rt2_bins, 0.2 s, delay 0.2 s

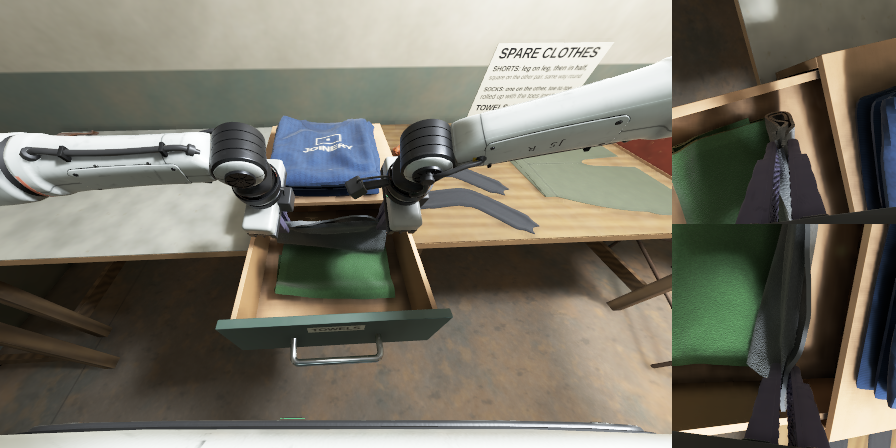R 497 -108 942, 37 2 -93, 93 3 37, 8. L 489 121 942, 38 1 -93, 93 -6 38, 10. Base. Head 0 49. Camera 148 0 1333, 66 0 -75, 0 -100 0

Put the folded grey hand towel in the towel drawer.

0 114 128 117 128 137 128 248 114 128 116 128 135 128 242 128 128 128 128 128
